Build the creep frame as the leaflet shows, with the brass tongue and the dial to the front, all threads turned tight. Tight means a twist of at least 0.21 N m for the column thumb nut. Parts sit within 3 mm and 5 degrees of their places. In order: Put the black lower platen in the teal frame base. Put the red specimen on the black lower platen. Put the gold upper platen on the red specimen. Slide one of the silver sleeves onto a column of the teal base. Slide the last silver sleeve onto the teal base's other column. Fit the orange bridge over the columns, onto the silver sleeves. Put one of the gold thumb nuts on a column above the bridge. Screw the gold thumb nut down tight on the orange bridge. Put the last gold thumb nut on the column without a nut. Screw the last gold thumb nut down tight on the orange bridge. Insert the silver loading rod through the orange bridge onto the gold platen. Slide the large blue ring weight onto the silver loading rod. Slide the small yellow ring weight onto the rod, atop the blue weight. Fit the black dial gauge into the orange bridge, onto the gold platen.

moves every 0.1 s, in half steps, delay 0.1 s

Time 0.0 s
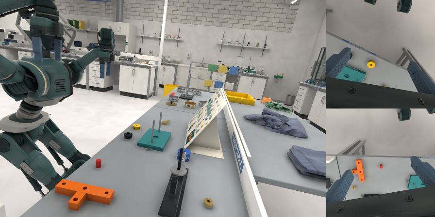C517 R403522421499600500499500600110e339502404 L426545517500600501500499600110e408502588

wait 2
R499500497500504500500
R498502496501508498500
R497502494504512498500
R494504490504518498500
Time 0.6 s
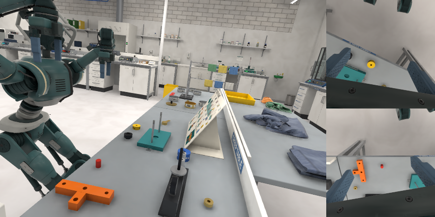C517 R403523420500600500502500600110e338502404 L426545517500600501500499600110e408502588

R494504487505524496500e491516488
R493506484506528494500e488522484
R494508483507532495500e487524486
R492510482509536496500e486526485
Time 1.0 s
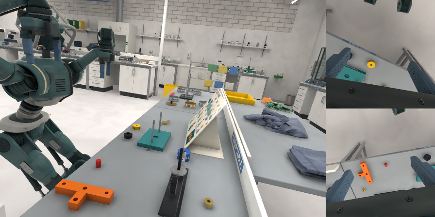C517 R402524417504600504522495597110e336506402 L426545517500600501500499600110e408502588

R492512482512540495500e484530484
R492514482514544496500e485532482
R495516481514546496500e488536481
R497518482515548497500e488538481
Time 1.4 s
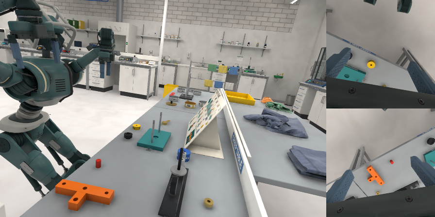C517 R400526413509599512550485585110e333512398 L426544517500600501500499600110e408502588

R498518483517552498500e490542481
R499520486521554500500e496544479
R503522488522554501500e496548479
R506524490523556504500e500548479
